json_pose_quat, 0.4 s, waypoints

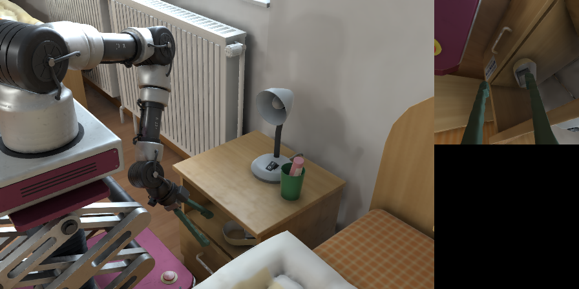R 400 -69 348, 51 -32 -80, 69 71 16, 85. Camera -161 -834 1232, 52 67 -53, 79 -62 0
{"arm": {"position": [0.400, -0.069, 0.348], "rotation": [0.317, 0.381, 0.868, -0.045], "gripper": 0.085}}

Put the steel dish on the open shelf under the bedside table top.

{"arm": {"position": [0.387, -0.065, 0.358], "rotation": [0.297, 0.394, 0.868, -0.053]}}
